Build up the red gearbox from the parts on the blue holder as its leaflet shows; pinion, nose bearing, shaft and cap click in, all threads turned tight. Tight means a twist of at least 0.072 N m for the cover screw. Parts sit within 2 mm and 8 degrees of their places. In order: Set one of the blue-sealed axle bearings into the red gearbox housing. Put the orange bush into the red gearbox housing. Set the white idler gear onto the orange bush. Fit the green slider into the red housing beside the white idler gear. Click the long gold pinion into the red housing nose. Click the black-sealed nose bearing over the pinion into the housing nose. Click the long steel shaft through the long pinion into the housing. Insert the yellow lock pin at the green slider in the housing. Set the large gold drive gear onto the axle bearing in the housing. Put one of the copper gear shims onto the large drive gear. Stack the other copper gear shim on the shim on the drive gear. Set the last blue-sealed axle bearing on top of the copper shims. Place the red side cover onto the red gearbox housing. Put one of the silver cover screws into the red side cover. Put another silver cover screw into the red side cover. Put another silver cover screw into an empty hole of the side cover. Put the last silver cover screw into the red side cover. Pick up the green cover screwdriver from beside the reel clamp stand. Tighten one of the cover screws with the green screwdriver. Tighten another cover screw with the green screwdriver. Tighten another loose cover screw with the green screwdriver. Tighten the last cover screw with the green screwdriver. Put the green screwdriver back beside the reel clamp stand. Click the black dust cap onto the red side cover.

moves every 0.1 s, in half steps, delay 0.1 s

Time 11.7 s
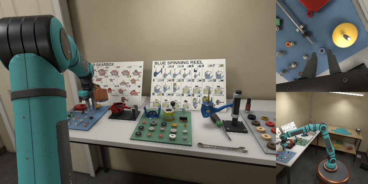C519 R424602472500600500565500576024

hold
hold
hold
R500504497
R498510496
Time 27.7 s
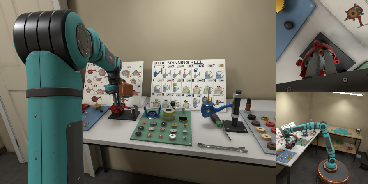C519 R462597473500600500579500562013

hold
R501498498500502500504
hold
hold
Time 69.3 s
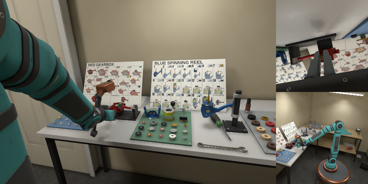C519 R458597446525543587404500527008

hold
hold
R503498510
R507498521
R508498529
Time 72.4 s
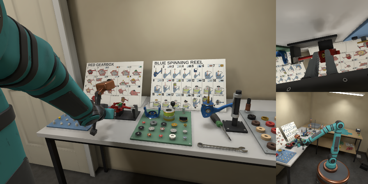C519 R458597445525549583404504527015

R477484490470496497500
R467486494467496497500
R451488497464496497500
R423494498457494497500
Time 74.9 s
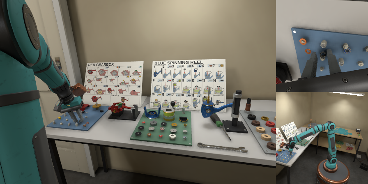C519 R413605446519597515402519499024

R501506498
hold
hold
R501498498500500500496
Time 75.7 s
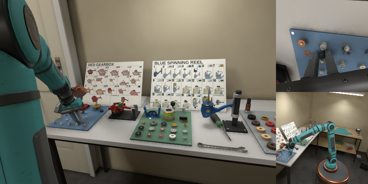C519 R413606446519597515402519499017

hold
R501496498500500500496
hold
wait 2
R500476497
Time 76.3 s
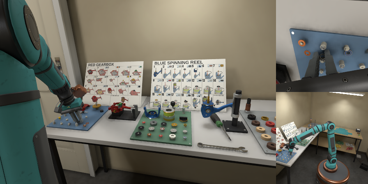C519 R413606446519597515402520499014

R502456497504500501500
R514448498520504500500
R531454499537508498500
R563464494552510498500
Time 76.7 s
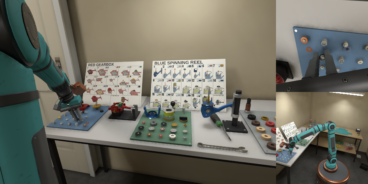C519 R414601446519597517402519500014

R594470487560510498500
R619476481561510500500
R631482478558510500500
R637488477557510501500
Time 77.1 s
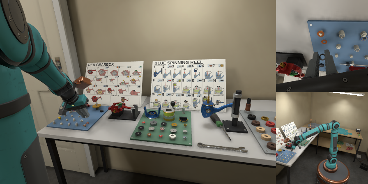C519 R426597445522587543402519511014

R635492476554508502500
R614496480552506502500
R591500484544506502500
R563504491539504502500
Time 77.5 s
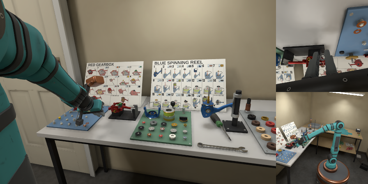C519 R447595442524571567403513521014

R544508496535504504500
R530508503533502503500
R520508510532502505500
R514508521532502505500
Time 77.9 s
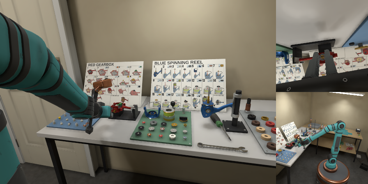C519 R456596441525556579404507526014

R510504533528500504500
R509502540520500503500
R507498533
R505496519507500501500
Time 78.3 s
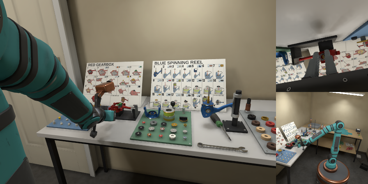C519 R458598446525544586404501527014

R502496507
hold
hold
hold
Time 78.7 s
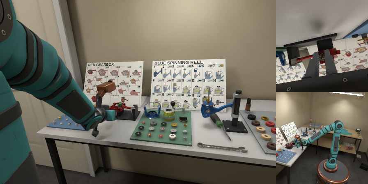C519 R459598448525541588404500527014

R500496500
hold
R502496501
R502496501
R502496504
R502498507
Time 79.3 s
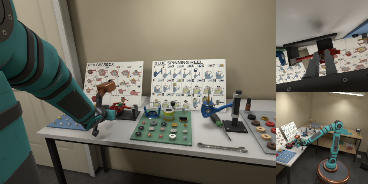C519 R459597449525541588404500527014

hold
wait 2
R500498497
R498498493
hold
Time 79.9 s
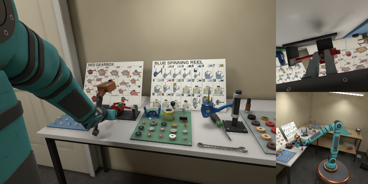C519 R459597449525541588404500527014

R499498494
R502498501
R504498505
hold
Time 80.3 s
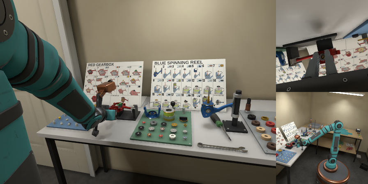C519 R459598449525541588404500527014

hold
R500496497
R498494493
hold
R499496494
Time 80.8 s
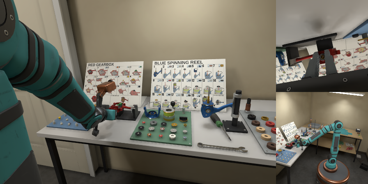C519 R459597449525541588404500527014

R502498501
R504498505
hold
hold
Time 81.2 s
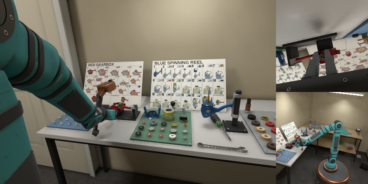C519 R459597449525541588404500527014

hold
R500498497
R498498493
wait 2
R500496500
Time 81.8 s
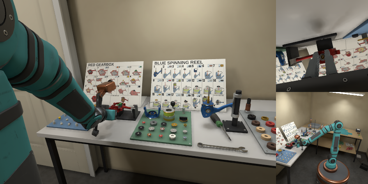C519 R459597449525541588404500527014

R502498504
R504498505
hold
hold
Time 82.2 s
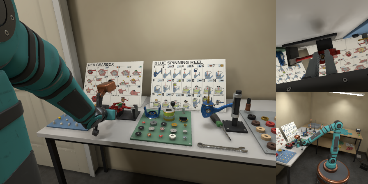C519 R459597449525541588404500527014

hold
R500496497
R499494492
hold
R499496494
R502496501
R504498505
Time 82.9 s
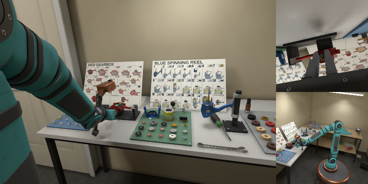C519 R459597449525541588404500527014

hold
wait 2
R500498497
R499500492
hold
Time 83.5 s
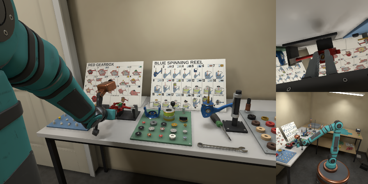C519 R459597449525541588404500527014

R499498494
R502498501
R504498505
R504498505
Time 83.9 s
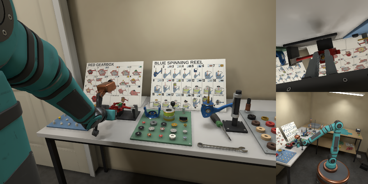C519 R459597449525541588404500527014

hold
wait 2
R501496508
R503496515
R505496519
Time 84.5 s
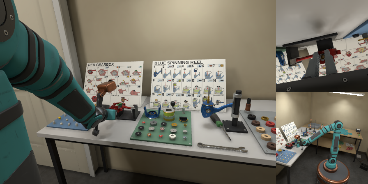C519 R459597449525542588404500527014

R504496521
hold
R503498510
hold
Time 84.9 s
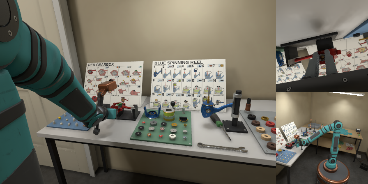C519 R460597451525542587404500527015

hold
R500496503
R498496499500500500500
R498496496493500502500
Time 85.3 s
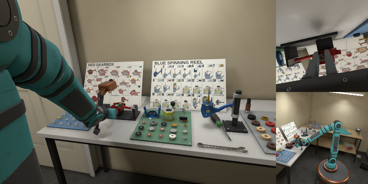C519 R460597451525542587404500527014

R499496494485500503500
R499496494481500505500
R498496496481500505500
R498496499486500505500
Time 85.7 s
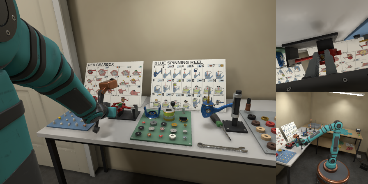C519 R460597451524549584404501527014

R499496502
hold
R502498501
R502500501
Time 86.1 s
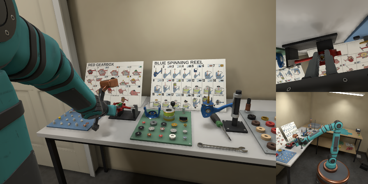C519 R460597451523553582404500527014

R502502501
R502502501510500497500
R503502502521500493500
R500500503525500494500
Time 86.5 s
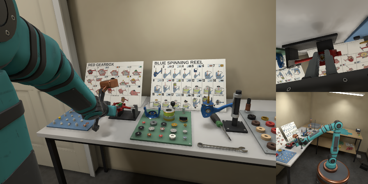C519 R460597451524551583404500527014

R501498506519500495500
R501496506511500499500
hold
hold
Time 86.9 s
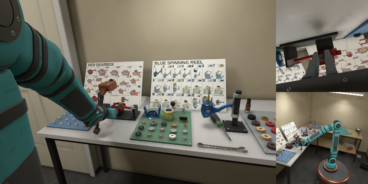C519 R460597452525542587404500527014

hold
hold
R501498498500500500510
R501498498500500500506
hold
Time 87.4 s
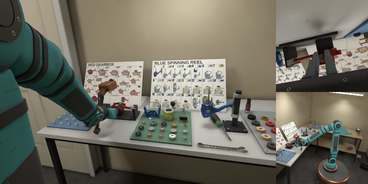C519 R460597452525541588404500527015

hold
hold
R498498493
R497498485
R494500478
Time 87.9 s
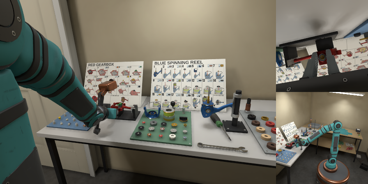C519 R460597452525542587404500527020

R494500475
R498498480
R499498489
hold
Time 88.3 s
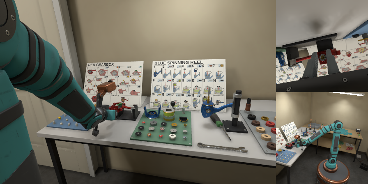C519 R459598449525541588404500527020

R500498497500500500497
R500498497500500500496
hold
R500496497500500500497
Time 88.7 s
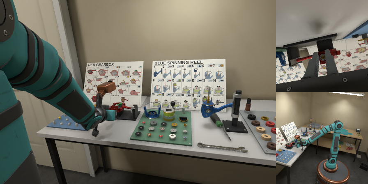C519 R459598449525542587404500527016

hold
hold
R501498498
hold
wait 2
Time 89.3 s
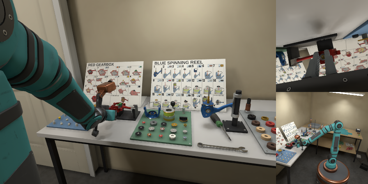C519 R459598448525542587404500527013

R502498504
R504498508
R504498511
R504496511
R503496510
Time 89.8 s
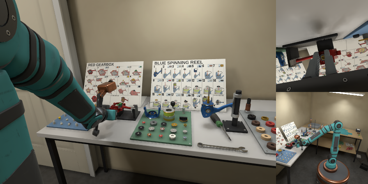C519 R460598450525542587404500527013

hold
hold
R501498498500500500497
R500498497500500500496
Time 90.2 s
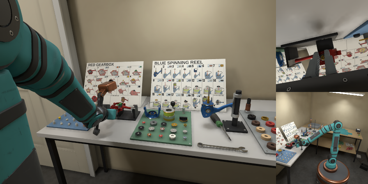C519 R460598451525542587404500527012

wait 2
R501498498
R502498504
R504498511
R506498518
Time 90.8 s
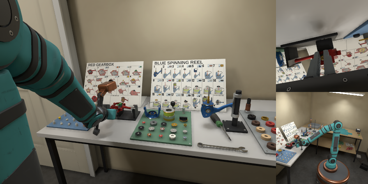C519 R460598451525542587404500527010

R507498521
R509498527
R511498531
R509498530
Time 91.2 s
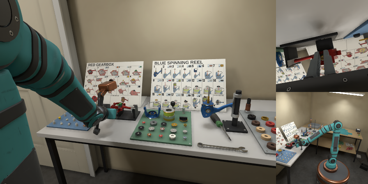C519 R460598452525542587404500527010

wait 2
R510498533
R510498536
hold
R512498537
